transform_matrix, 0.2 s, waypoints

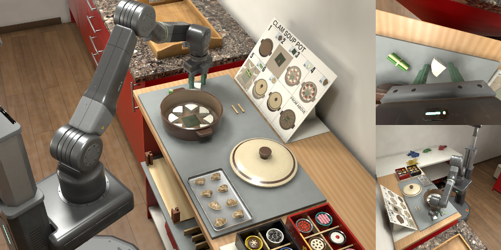R 687 111 32, 0 0 -100, 100 -7 0, 50. Base. Camera -408 -944 1179, 52 53 -67, 72 -69 2
matrix: 0.073 0.997 -0.001 0.687 0.997 -0.073 -0.003 0.111 -0.004 -0.001 -1.000 0.032; gripper: 0.050
base: 0.000 0.000 0.000

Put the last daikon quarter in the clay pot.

matrix: 0.073 0.997 0.000 0.686 0.997 -0.073 0.004 0.111 0.004 0.000 -1.000 0.032; gripper: 0.034
